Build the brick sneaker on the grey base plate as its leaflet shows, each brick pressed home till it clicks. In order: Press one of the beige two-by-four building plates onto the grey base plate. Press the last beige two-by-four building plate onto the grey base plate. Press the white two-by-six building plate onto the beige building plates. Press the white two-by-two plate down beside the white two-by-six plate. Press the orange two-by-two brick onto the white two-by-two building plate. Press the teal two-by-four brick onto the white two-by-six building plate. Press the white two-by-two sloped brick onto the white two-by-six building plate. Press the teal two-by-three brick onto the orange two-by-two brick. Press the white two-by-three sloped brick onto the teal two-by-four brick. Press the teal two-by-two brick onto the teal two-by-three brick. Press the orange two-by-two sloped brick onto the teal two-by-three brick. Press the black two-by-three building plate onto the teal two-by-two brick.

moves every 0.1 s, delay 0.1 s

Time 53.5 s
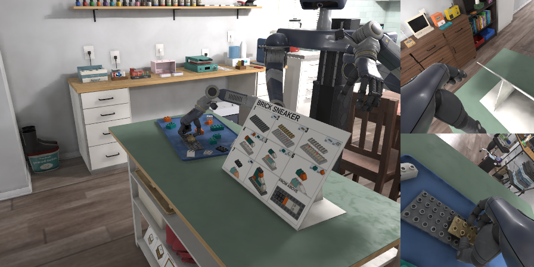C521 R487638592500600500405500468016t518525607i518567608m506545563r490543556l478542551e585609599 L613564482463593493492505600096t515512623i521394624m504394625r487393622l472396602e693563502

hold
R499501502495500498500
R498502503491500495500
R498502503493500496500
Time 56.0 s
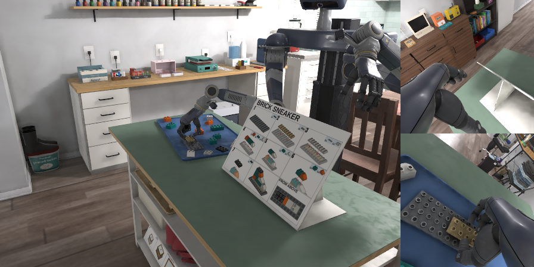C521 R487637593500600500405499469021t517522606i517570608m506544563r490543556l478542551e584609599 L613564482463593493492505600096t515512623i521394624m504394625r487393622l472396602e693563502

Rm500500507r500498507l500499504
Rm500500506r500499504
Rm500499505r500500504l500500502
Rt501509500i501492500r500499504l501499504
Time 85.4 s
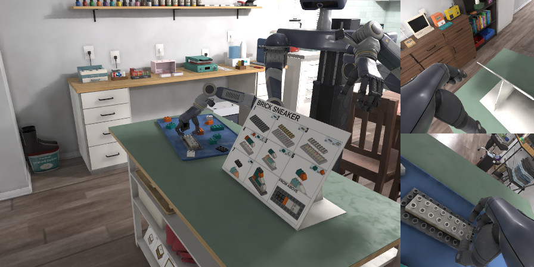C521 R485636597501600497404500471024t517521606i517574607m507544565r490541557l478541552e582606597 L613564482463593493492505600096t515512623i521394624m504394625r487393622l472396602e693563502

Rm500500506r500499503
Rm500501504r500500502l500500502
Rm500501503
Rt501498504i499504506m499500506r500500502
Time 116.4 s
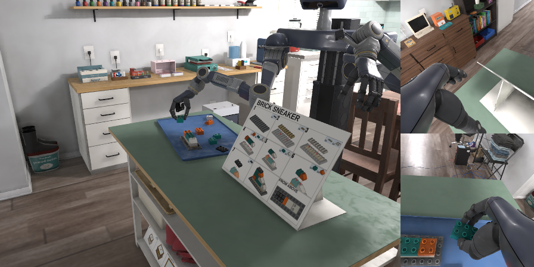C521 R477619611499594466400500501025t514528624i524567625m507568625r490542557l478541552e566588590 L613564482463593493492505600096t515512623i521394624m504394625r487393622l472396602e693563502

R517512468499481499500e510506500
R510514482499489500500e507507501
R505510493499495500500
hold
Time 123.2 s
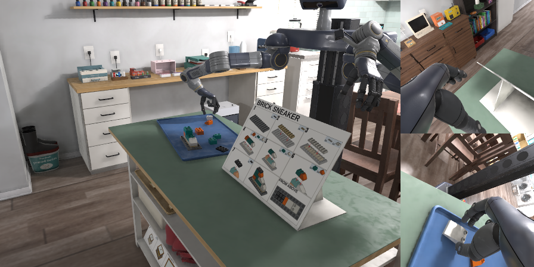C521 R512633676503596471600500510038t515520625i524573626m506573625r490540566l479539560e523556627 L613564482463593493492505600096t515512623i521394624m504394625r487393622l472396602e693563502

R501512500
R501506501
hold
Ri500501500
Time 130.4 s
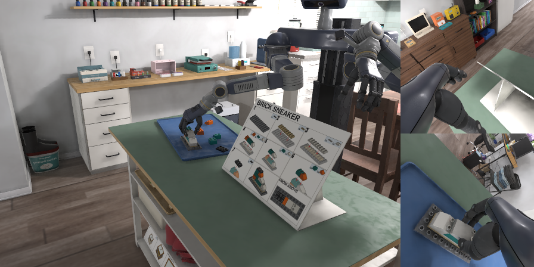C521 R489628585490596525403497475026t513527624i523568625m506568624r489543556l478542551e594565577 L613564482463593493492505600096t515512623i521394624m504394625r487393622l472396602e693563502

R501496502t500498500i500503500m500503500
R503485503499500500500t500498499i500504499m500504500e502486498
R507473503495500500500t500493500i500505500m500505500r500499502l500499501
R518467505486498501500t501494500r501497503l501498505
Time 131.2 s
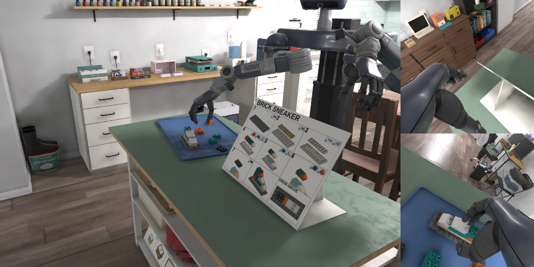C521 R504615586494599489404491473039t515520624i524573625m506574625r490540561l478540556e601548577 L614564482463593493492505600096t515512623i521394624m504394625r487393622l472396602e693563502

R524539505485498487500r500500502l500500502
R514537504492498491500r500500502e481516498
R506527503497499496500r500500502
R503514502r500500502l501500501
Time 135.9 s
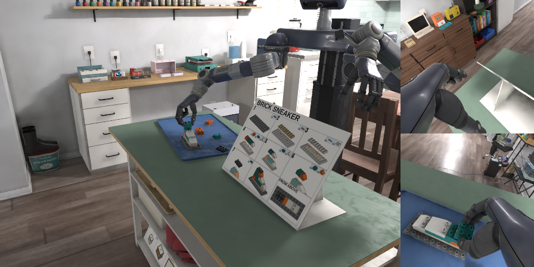C521 R485622599508595470404499472025t515528624i523568625m505568625r490543556l478542551e565553582 L613564482463593493492505600096t515512623i521394624m504394625r487393622l472396602e693563503

hold
R500500501
R500501501
R500502501
R500503501
R501505501t503539482
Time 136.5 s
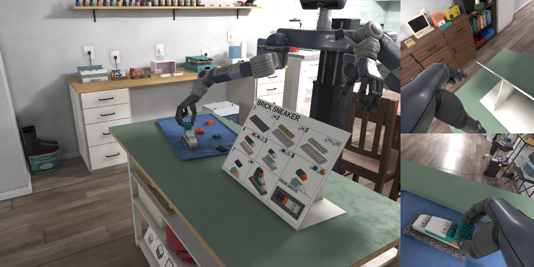C521 R485622598508595470404499472025t515528624i523568625m505568625r490543556l478542551e565553582 L613564482463593493492505600096t515512623i521394624m504394625r487393622l472396602e693563503

R501507502
R501509502
R502511502
R502509502
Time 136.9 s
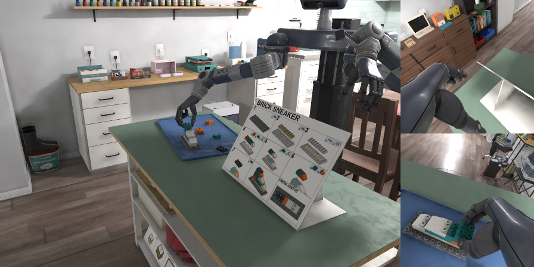C521 R485623598507595469404498472025t514528624i523568625m505568625r490543556l478542551e564554582 L614564482463593493492505600096t515512623i521394624m504394625r487393622l472396602e693563502

hold
hold
R501505501t501521493i499488497m500489496
R500502501t499500500i500499500m500499500
R500500501t500499500i500502500m500501500
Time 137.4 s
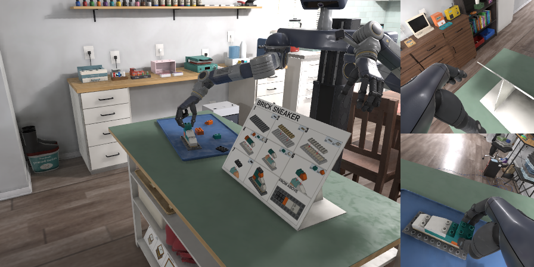C521 R485623599507595469404498472025t514528624i523568625m505568625r490543556l478542551e564554582 L613564482463593493492505600096t515512623i521394624m504394625r487393622l472396602e693563502

R501496502t500498500i500503500m500503500e500493500
R503484505500503500500t500498500i500504500m500504500
R505473509501508500500t500493500i500506500m500506500r500499502l500499501
R509471514504518501500t500494500i500503500r501497503l501497503
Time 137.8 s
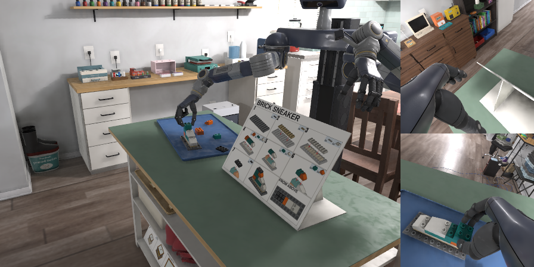C521 R485620599507595469404499474032t514525624i523571625m506571625r490543556l478542551e565551582 L613564482463593493492505600096t515512623i521394624m504394625r487393622l472396602e693563503

R512474520507528501500t501496500i500501500m501501500r500498506l500499504
R513480522508532499500t501499500i500499500r500499504l500499503e540485493
R512486523508533498500r500500503l501499505e537488495
R511490524508534498500m500499500r500500502
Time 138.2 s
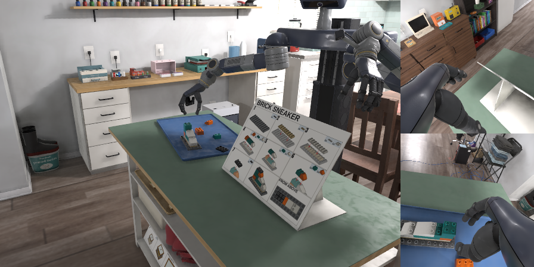C521 R490609607497597477401500510041t515519624i523575626m506575625r490540561l478540555e580544578 L614564482463593493492505600096t515512623i521394624m504394625r487393622l472396602e693563503

R510492524508534497500t500501500r500500502l501500504
R510495524508534496500r500500502l500500502
R510496525507534495500r500500502
R511498525506534495500r500500502
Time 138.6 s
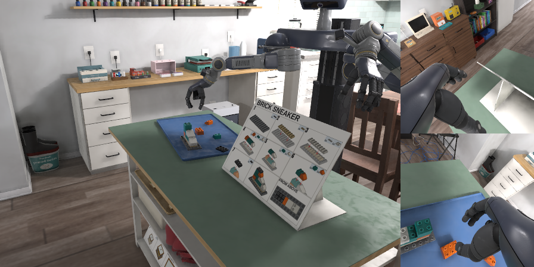C521 R494606617493599491418500558039t515520624i523574625m506574625r490540564l479539559e591548577 L613564482463593493492505600096t515512623i521394624m504394625r487393622l472396602e693563502

R510500525506534494500e483522501
R510503526505534492500e473514503
R510504527504535492500e466508505
R510506527503536492500e463505507
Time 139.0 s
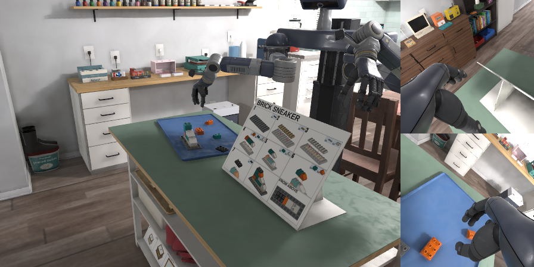C521 R499606628500600501457500590039t515520624i523574625m506574625r490540566l479539560e585558577 L613564482463593493492505600096t515512623i521394624m504394625r487393622l472396602e693563502

R511508527501535491500
R511511527499534491500
R510513526499534492500e457504517
R509515525498533492500e458502520
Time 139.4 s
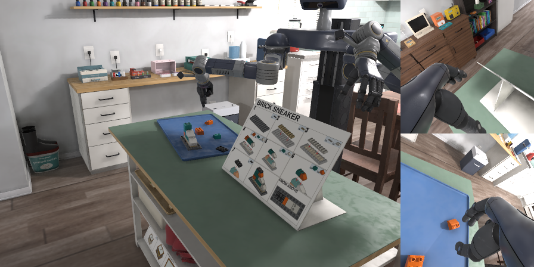C521 R504609639513599499510500599039t515520624i523574625m506574625r490540566l479539560e567560581 L613564482463593493492505600096t515512623i521394624m504394625r487393622l472396602e693563502

R510520525497532493500e457502524
R510530525496532493500e458507528
R509537524495531494500e461512531
R506535517496521496500e474513524
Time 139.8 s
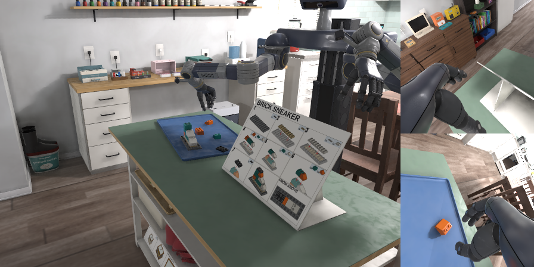C521 R509619649521597487557499582039t515520624i523574625m506574625r490540566l479539560e549562591 L613564482463593493492505600096t515512623i521394624m504394625r487393622l472396602e693563503

R504529508e489512512
R502516503e500508502
R501504501500500501500
hold
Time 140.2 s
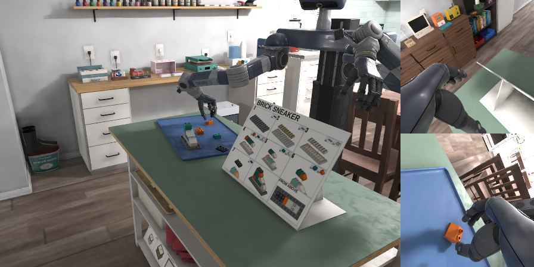C521 R511631653521595479572499570039t515520624i523574625m506574625r490540566l479539560e542567598 L613564482463593493492505600096t515512623i521394624m504394625r487393622l472396602e693563502

hold
R500507500
R501514500
R501515500
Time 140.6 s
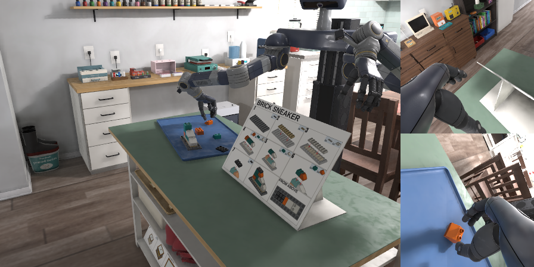C521 R511632653521596479572500569039t515520624i523574625m506574625r490540566l479539560e542567598 L613564482463593493492505600096t515512623i521394624m504394625r487393622l472396602e693563502

R501512501
R501506501
hold
R500500501
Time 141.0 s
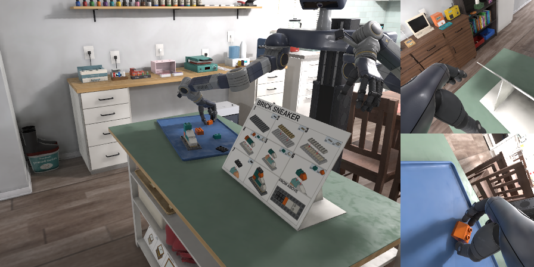C521 R511637653521596479572500569039t515520624i523574625m506574625r490540566l479539560e542570599 L613564482463593493492505600096t515512623i521394624m504394625r487393622l472396602e693563502

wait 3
Rt500508500i500491500m500492500
Rt500512500i500488500m500488500
Rt500504499i500498499m500498499
Rt501516495i499494497m500495497r500501498l500501498
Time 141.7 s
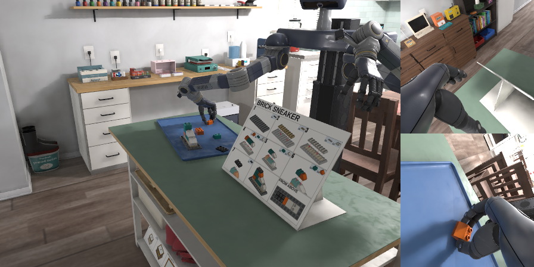C521 R511637653521596479572500570028t515524625i524568626m506567626r490540566l479539560e542570599 L613564482463593493492505600096t515512623i521394624m504394625r487393622l472396602e693563502

Rt503530489i498488495m499489494r500500497l501500497
Rt504535485i498482494m499483493r500500497l501501497
R500492500500499500500t504533487i498482495r500500497l501501497
R500479497500497501500t504533486i498481494m499483493r500500497e503488494
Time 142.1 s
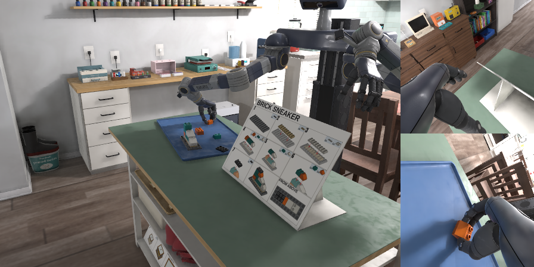C521 R511637653521596479572500570026t515528623i523569625m506568624r490540563l479540557e542570599 L613564482463593493492505600096t515512623i521394624m504394625r487393622l472396602e693563502

R499472493500490505500r500500497l500500498e513482484
R498472489500478510500r500500497l500500498
R498476486500470514500
R498480485501469516500t504535485i498480494m500482493r500501497l500501498
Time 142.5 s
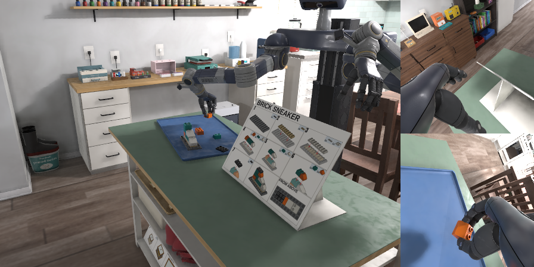C521 R510626649515598483553507585025t515528624i523568625m505568624r490540559l479540554e549565591 L613564482463593493492505600096t515512623i521394624m504394625r487393622l472396602e693563502

R498484486502469516500t504537483m500481492l500501498e553499474
R498487485503469516500e553500480
R498489485504470516500r500501499l500501499e554504485
R497490484506470516500e555509490
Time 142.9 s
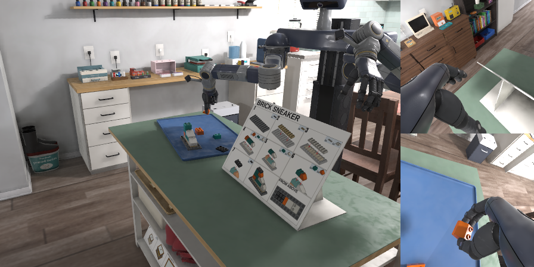C521 R508619642496599490505511599025t515528624i523568625m506568624r490541557l478541552e572564580 L613564482463593493492505600096t515512623i521394624m504394625r487393622l472396602e693563502

R497490483507470516500e555511495
R497492482507470515500i498479493r499502499
R496493481508470515500
R494493479509470515500
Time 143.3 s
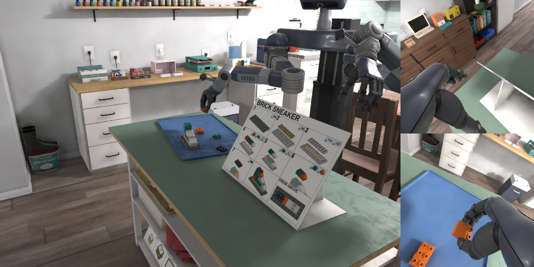C521 R506615634477597494458496591025t515528624i523568625m506568624r490543556l478542551e596568577 L613564482463593493492504600096t515512623i521394624m504394625r487393622l472396602e693563502

R494494478510469514500
R493494477511469513500
R492495474512469511500
R490496472513469508500
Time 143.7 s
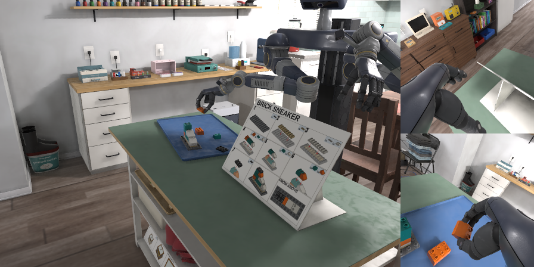C521 R502612623460591494425471560025t515528624i523568625m506568624r490543556l478542551e613578582 L613564482463593493492504600096t515512623i521394624m504394625r487393622l472396602e693563502

R487497469513468504500
R485498465515468499500
R483500463517471493500
R482502463518475487500
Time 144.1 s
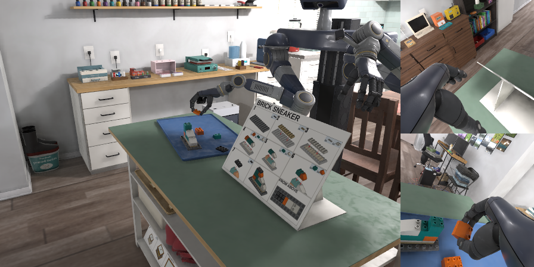C521 R496610609460591496409460511025t515528624i523568625m506568624r490543556l478542551e613597592 L613564482463593493492505600096t515512623i521394624m504394625r487393622l472396602e693563502

R482505464520480483500
R483507466522485480500
R486508474520490482500
R490511483515495489500e479486493
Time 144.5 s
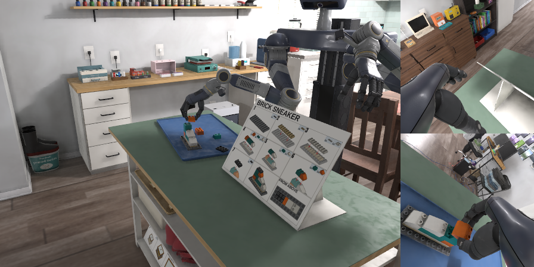C521 R489614593485597518404489476025t515528624i523568625m506568624r490543556l478542551e595592586 L613564482463593493492505600096t515512623i521394624m504394625r487393622l472396602e693563502

R495510491508498495500
R499505497
R500501501500500500500
R500500501
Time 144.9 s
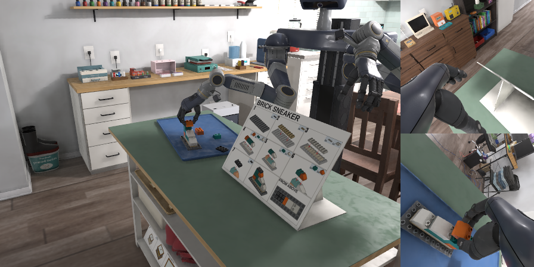C521 R487617590492596528404500472025t515528624i523568625m506568624r490543556l478542551e590589584 L613564482463593493492505600096t515512623i521394624m504394625r487393622l472396602e693563502

hold
R500503502499499500500
R500508504499498501500
R500510505
R501508503
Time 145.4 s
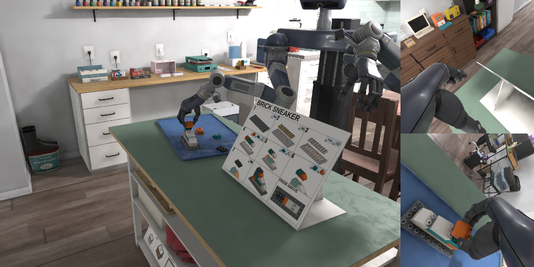C521 R487619590491596527404499471025t515528624i523568625m506568624r490543556l478542551e590590585 L613564482463593493492505600096t515512623i521394624m504394625r487393622l472396602e693563502

R501505502
R500502502
R500501502
hold
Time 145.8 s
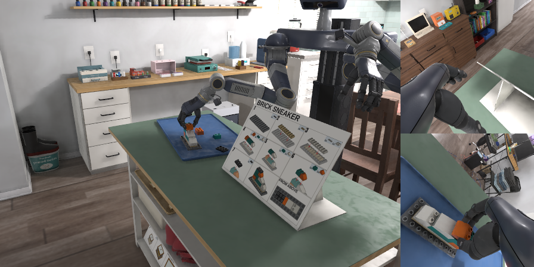C521 R487621591490596527404499471025t515528624i523568625m506568624r490543556l478542551e591592586 L613564482463593493492505600096t515512623i521394624m504394625r487393622l472396602e693563502

R500500501
Rt503537483i498480493
hold
hold
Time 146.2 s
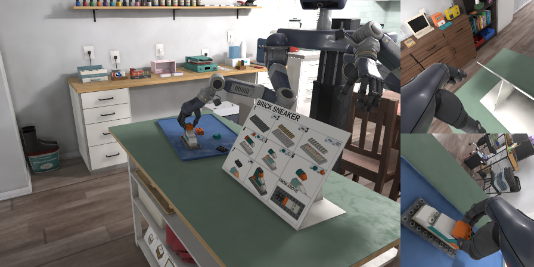C521 R487622591490596527404499471025t515528624i523568625m506568624r490543556l478542551e591592586 L613564482463593493492505600096t515512623i521394624m504394625r487393622l472396602e693563502

hold
R500500502499500500500
R500502502
R500504502
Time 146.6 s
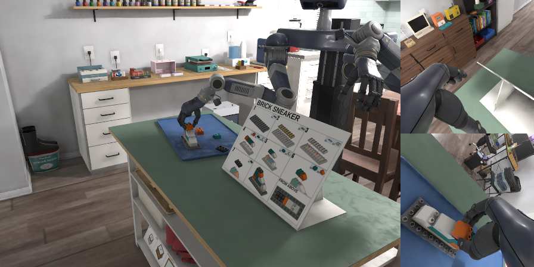C521 R487622591490596527404499471025t515528624i523568625m506568624r490543556l478542551e591592586 L613564482463593493492505600096t515512623i521394624m504394625r487393622l472396602e693563502

R501505501
R501507501
R501509502500500499500
R501511502
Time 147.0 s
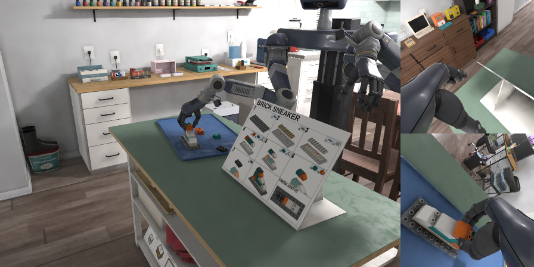C521 R487623591490596526404498471025t514528624i523568625m506568624r490543556l478542551e591593586 L614564482463593493492505600096t515512623i521394624m504394625r487393622l472396602e693563502

hold
hold
hold
R501505502t502520494i499490497m500490497
R500501502t500501500i500500501m500499500
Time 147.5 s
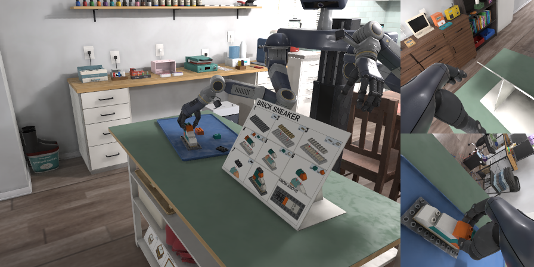C521 R487623591490596527404498471025t514528624i523568625m506568624r490543556l478542551e591593586 L614564482463593493492505600096t515512623i521394624m504394625r487393622l472396602e693563502

R500499501t500499500i500501500m500501500
R500497501t500498500i500503500m500503500
R501492502t500498500i500504500m500504500
R501488502t500492500i500507500m500507500r500499502l500499501
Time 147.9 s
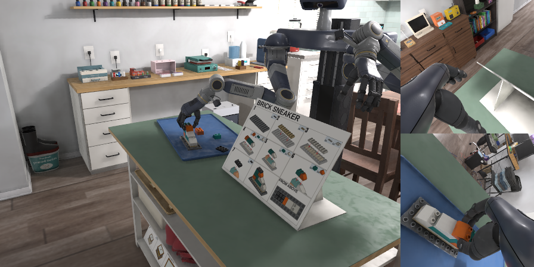C521 R487622591491596527404499471031t514525624i523571625m506571625r490543556l478542551e590592586 L613564482463593493492505600096t515512623i521394624m504394625r487393622l472396602e693563502

R501491502i500505500m500505500r501496503l501498505
Rt501495500i501501500m500501500r500499505l500499503
Ri501499500m500499500r500499503l501498505
Rr500501505l501499504
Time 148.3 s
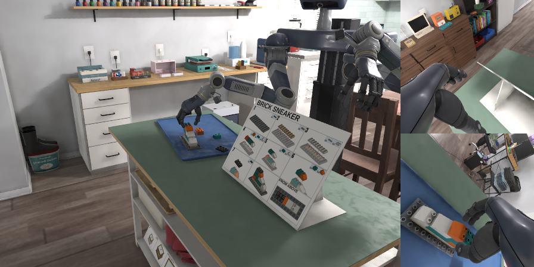C521 R487619591491596527404499471043t515518624i523576625m506576625r490541560l478540555e590591585 L613564482463593493492505600096t515512623i521394624m504394625r487393622l472396602e693563502

R500500501
Rr500501503l500500502
Ri500502501
Rt500493502i498509502m499491497r500500501
Rt500482502i495520501m499476480
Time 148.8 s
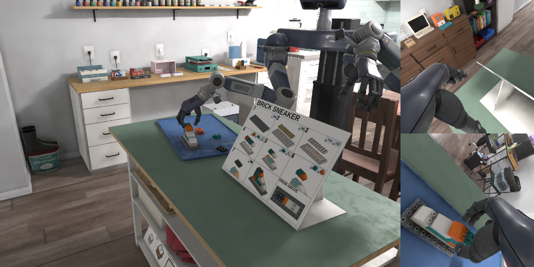C521 R487620591491596527404499471043t515518624i524576626m506575625r490542564l479539559e590591585 L613564482463593493492505600096t515512623i521394624m504394625r487393622l472396602e693563502

Rt500475499i493524498m500470459r500499501
Rt500478497i494520496m500480461
Ri498511497m500493473r500499501
Ri498504499m501499489
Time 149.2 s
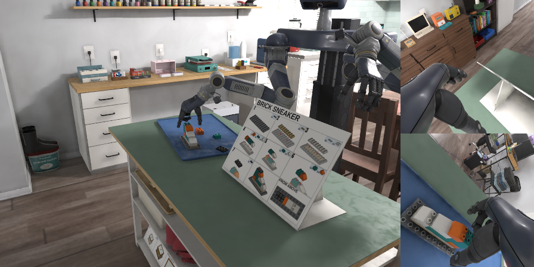C521 R487620591491596527404499471064t515494624i517601625m505544587r490541565l478539559e590591585 L613564482463593493492505600096t515512623i521394624m504394625r487393622l472396602e693563502

Ri499501500m501500495
Rm501500497
R501498501t500508501i499496501
R508493497497497502500t500516501i499489502m500500499e509497498
